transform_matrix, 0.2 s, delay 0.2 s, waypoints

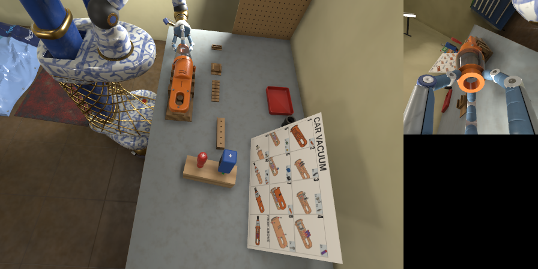R 364 66 850, 14 -98 -11, 0 11 -99, 43, tips 0 -28 146, 26 18 147, -23 16 146. Base. Camera 436 -757 1582, 5 44 -90, 100 5 8
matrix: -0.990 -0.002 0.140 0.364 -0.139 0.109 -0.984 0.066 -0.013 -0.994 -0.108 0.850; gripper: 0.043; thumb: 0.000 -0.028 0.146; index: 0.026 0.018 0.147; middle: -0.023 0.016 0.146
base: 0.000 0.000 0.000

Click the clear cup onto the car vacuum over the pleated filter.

matrix: -0.996 0.002 0.090 0.375 -0.089 0.079 -0.993 0.063 -0.009 -0.997 -0.079 0.843; gripper: 0.028; thumb: 0.001 -0.009 0.138; index: -0.005 0.000 0.127; middle: 0.001 0.006 0.135
